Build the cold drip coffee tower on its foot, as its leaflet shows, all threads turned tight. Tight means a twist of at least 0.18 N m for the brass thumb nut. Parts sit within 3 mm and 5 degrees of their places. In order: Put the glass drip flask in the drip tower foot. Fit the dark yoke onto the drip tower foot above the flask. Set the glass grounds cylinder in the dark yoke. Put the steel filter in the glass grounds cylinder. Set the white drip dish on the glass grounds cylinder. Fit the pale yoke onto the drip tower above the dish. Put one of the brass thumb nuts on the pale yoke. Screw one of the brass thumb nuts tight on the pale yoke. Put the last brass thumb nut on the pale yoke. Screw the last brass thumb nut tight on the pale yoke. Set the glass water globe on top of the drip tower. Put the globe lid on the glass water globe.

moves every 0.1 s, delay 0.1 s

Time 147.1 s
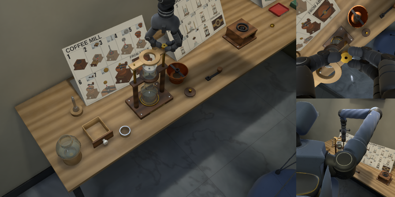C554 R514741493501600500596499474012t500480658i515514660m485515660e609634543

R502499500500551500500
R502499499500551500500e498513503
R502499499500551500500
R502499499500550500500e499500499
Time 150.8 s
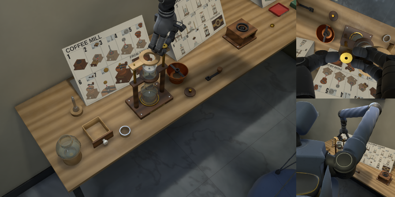C554 R515742493500600499449500414025t500475658i515524660m485523660e610624539

R500498499501449500500e497486487
R500499499501448500500
R500498498500447501500e498485487
R501499497500447500500
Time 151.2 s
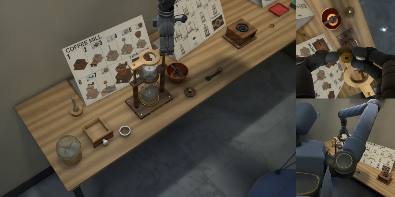C554 R514742493500600500521500402025t500475658i515523660m485523660e610617534

R500498498500447500500
R500498498500447500500e497486484
R501498499500447501500
R501498498500446501500e499483482
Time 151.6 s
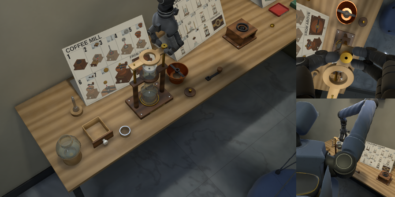C554 R514742493501600500583499444025t500475658i515523660m485523660e610610528

R501499497500446501500
R501498497500445500500
R501498498500446500500
R501498499500448501500e498494490
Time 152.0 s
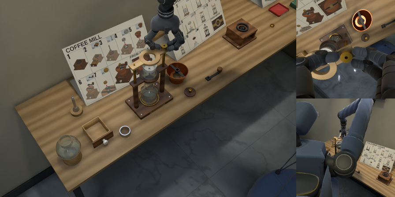C554 R514742492501600500598499519025t500475658i515523660m485523660e610603521

R502499498500451501500e498501498
R502499499500451501500e498504502
R501498499500451500500e497504501
R501498498500451500500e497504500
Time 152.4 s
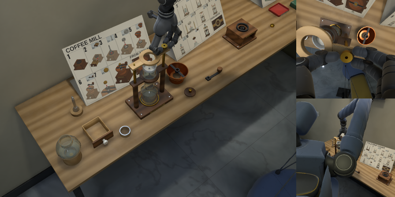C554 R514742492500600500560500580025t500475658i515523660m485523660e611600518

R502498498500450500500e498504500
R502498498500451500500e499504502
R502498499500455501500e498509508
R501499499500460501500e497515514
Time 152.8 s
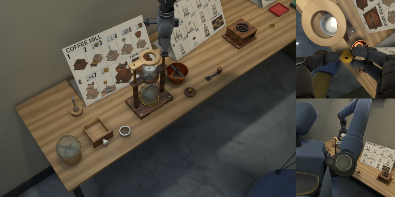C554 R515742492500600500493500600025t500475658i515523660m485523660e611600518

R502499499500466500500e497519516
R501499499501472500500e496519514
R501499499501482500500
hold
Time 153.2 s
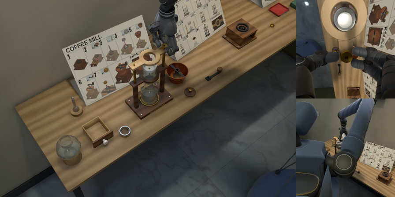C554 R515742492500600500443500582025t500475658i515523660m485523660e611606525

hold
hold
R501499499500502500500t500503500i500497500m500497500e497510505
R501499499500504500500t500505500i500495500m500495500e497514509
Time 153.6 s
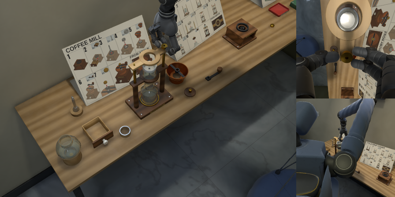C554 R515742492500600500440500580025t500475658i515523660m485523660e611605525

R501499499500507500500i500495500e497516510
R501498499500510500500t500504500i500495500m500495500
R501498498500514500500t500498500i500495500m500495500
R500498498500519500500i500500499m500495500
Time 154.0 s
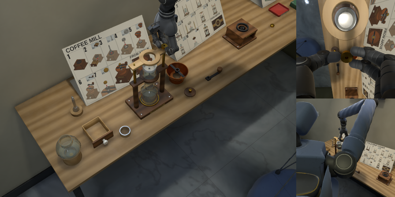C554 R515742493500600500448500585016t500479659i515519660m485518660e611610528

R500499498500528500500t500500499i500499499m500501500e496510504
R501499498500536500500t500504499i500497499m500498499
R500498498500545500500t500507497i500495498m500496497
R500498499500551500500t500508497i500493498m500494497
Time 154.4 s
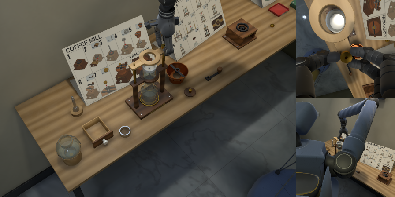C554 R515742492500600500492500600015t500479658i515517660m485517660e610614532

R500499499500553500500i500494497m500494497
R501498499500553500500i500494497m500494497e496518508
R501498499500553500500
R500498499500552500500m500494498
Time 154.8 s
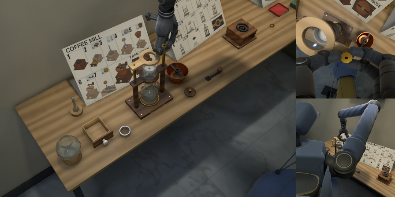C554 R514742492500600500555500583013t500480658i515516660m485515660e610620536

R501498499500552500500
R501498500500552500500e496517506
R501499500500552500500
R501498500500551500500
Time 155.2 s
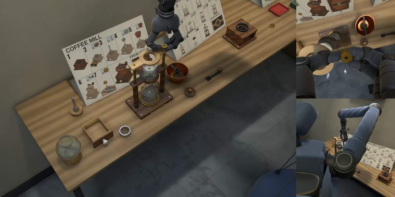C554 R514742493500600500597500523013t500480659i515516660m485515660e610627539

R501498500500551500500e497516504
R501498500500551500500
R502498499500551500500
R502499499499551500500e497514504
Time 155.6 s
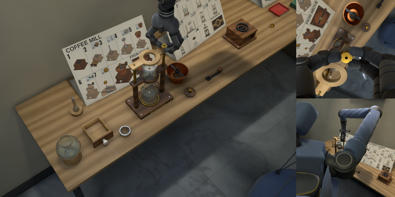C554 R514742493500600500582501443013t500480659i515515660m485515660e609634543

R502499499499551500500
R502498499500552499500
R502498499500552499500
R502498499500551500500e497513502
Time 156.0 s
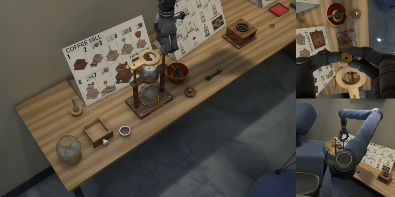C554 R514742493500600500532500405012t500480658i515515659m485515660e609638544

R502499499500551500500
R502498499500549500500e498506500
R502498499500547500500
R502498498500546500500e499498498
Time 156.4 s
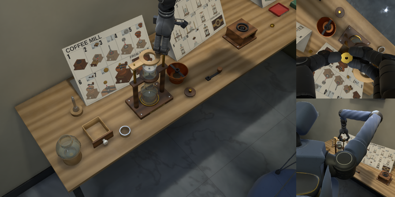C554 R515742493500600500461500408012t500480658i515516659m485515660e608641545

R502499498500546500500e499495497
R502498498500546500500e499498498
R502498498500546500500
R501499498500545500500e498507500
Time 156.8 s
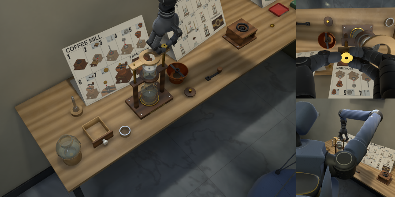C554 R515742493500600500412500452012t500480658i515516659m485515660e609640545

R501498498500545500500e499495497
R501498498500538500500e500485494
R501498498500531500500e501481493
R501498498500526500500e501481492
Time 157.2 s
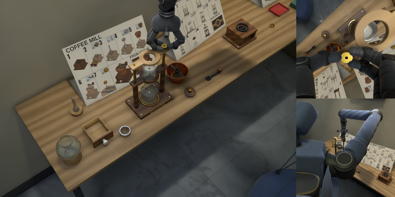C554 R515742493500600500401500512012t500480658i515516659m485515660e609638544

R501499498500525500500e501481491
R501498498500517500500
Re500496498
hold
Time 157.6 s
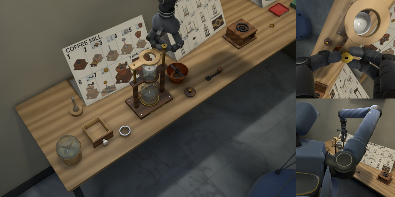C554 R515742493500600500410500544012t500481658i515516659m485515660e609630541

Ri500496499m500495497
Rt500504498i500497499m500497498
R501498499500497500500t500501499i500499499m500499499
R501499499500494500500t500499500i500500499m500501500
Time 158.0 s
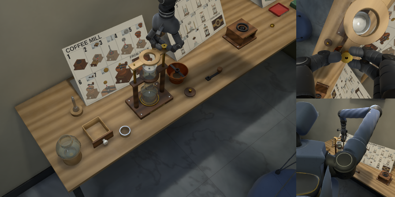C554 R515742493500600500411500545013t500480658i515516660m485516660e609630541

R501499499500489500500t500498500i500502500m500502500
R501498499500485501500t500497500i500503500m500503500e499497498
R501498499500476501500t500496500i500504500m500504500
R501498499500467500500t500496500i500505500m500506500e499492494
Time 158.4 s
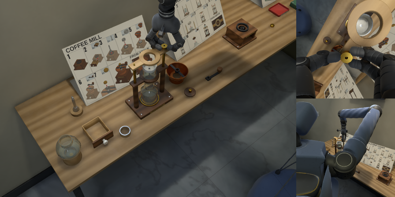C554 R515742493500600500405500531017t500478659i515518660m485518660e610629541

R501499499500458500500t500499500
R500498499500452500500m500503500e499488491
R501499499500449500500
R501498499500448500500e498486489
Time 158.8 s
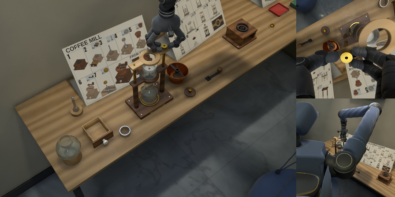C554 R515742493500600500403500476025t500475659i515523660m485523660e610624538

R501498499500448501500
R501498499500448501500e499486489
R500499499501447500500
R500498499501447500500e497485485
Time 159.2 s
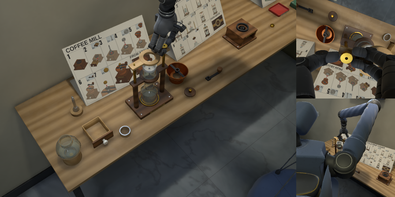C554 R515742493500600500447500415025t500476659i515523660m485523660e611617535

R500498498500446500500
R500498498500447500500e498486485
R500499498500446501500
R500498499500447501500e498485483
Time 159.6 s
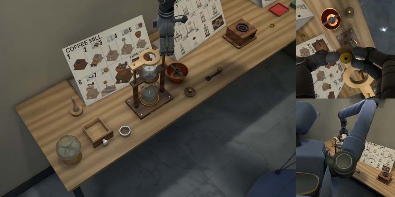C554 R514742493500600500530500405025t500476659i515523660m485523660e611608527

R500498498500446500500
R500498498500445500500e497485479
R501499498500447501500
R501498498500449501500e498496492
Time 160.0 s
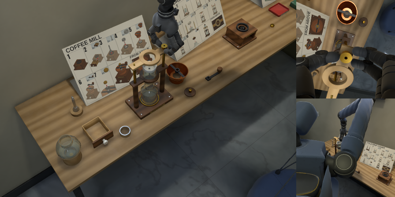C554 R514742493501600500584499445025t500476659i515523660m485523660e610602520

R502498498500451500500e497503499
R501498499500451500500e497505501
R501499499500451501500e497504501
R501499497500451501500e497504500
